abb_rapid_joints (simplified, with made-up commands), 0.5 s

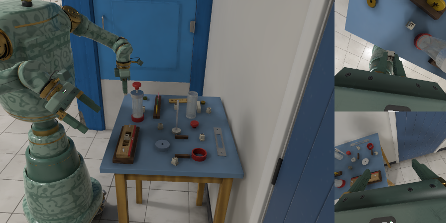R joints 39 79 -33 134 70 -69 -116, 480 -313 267, 76 16 -63, 20 -98 0, 110. L joints 48 45 -55 127 113 -135 -31, 356 198 108, 0 1 -100, 51 -86 0, 16. Torso joints 382. Base. Camera 898 -931 717, -23 83 -51, 96 29 3
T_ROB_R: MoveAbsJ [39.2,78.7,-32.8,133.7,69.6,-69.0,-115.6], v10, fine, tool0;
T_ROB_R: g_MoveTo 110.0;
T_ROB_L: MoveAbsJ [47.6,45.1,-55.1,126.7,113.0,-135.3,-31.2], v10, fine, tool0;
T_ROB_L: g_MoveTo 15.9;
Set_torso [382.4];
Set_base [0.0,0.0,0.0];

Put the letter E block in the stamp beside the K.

T_ROB_R: MoveAbsJ [39.1,78.8,-32.8,133.8,69.6,-68.8,-115.7], v10, fine, tool0;
T_ROB_L: MoveAbsJ [52.1,33.3,-62.7,125.7,114.8,-140.7,-70.3], v150, fine, tool0;
T_ROB_L: g_MoveTo 0.0;
Set_base [0.3,-0.2,0.0];
